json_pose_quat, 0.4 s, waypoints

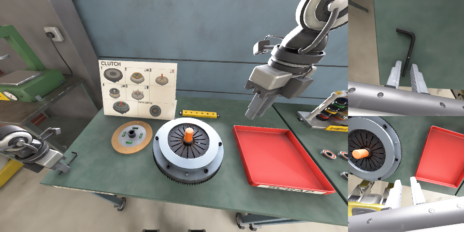R 346 -216 280, 0 0 -100, 35 -94 0, 20. L 303 447 12, 0 0 -100, -25 -97 0, 21. Base. Head 0 45. Camera 121 0 491, 71 0 -71, 0 -100 0
{"right": {"position": [0.346, -0.216, 0.280], "rotation": [0.001, -0.984, -0.177, 0.001], "gripper": 0.020}, "left": {"position": [0.303, 0.447, 0.012], "rotation": [0.002, 0.992, -0.128, -0.001], "gripper": 0.021}, "base": [0.000, 0.000, 0.000], "head": [0.001, 0.786]}

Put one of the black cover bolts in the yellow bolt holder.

{"right": {"position": [0.295, -0.159, 0.220], "rotation": [-0.004, -0.986, -0.164, 0.027]}, "left": {"position": [0.302, 0.447, 0.037], "gripper": 0.022}}
